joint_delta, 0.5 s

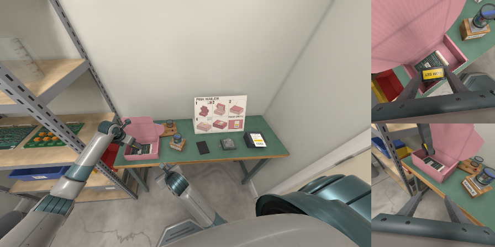R joints -10 0 -34 120 -14 -67 10, 475 16 908, 66 25 -71, 36 -93 1, 75. L joints 38 23 -39 90 42 -88 -4, 673 150 946, 23 -21 -95, -67 -74 0, 74. Torso joints 910. Base. Head -18 46. Camera 130 -23 1636, 66 -21 -72, -31 -95 0

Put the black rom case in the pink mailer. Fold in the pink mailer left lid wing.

R500500500501500500500500 L497462486374474593457494 B500500500
